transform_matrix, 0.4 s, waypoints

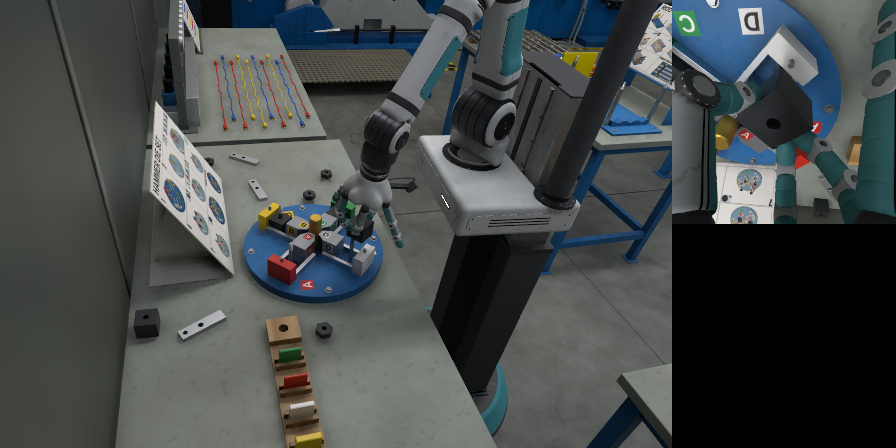R 366 133 160, 11 -10 -99, 78 63 2, 31, tips 0 -41 146, 100 -33 140, 7 12 146, -7 14 144, -92 -30 144. Base. Camera 602 956 835, -17 -76 -62, -98 16 8
matrix: -0.619 0.778 0.107 0.366 0.772 0.627 -0.099 0.133 -0.144 0.022 -0.989 0.160; gripper: 0.031; thumb: 0.000 -0.041 0.146; index: 0.100 -0.033 0.140; middle: 0.007 0.012 0.146; ring: -0.007 0.014 0.144; little: -0.092 -0.030 0.144
base: 0.000 0.000 0.000

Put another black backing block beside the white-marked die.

matrix: -0.671 0.732 0.116 0.375 0.725 0.681 -0.101 0.117 -0.153 0.016 -0.988 0.155; gripper: 0.016; thumb: 0.000 -0.012 0.133; middle: 0.000 -0.013 0.130; ring: -0.004 -0.005 0.134
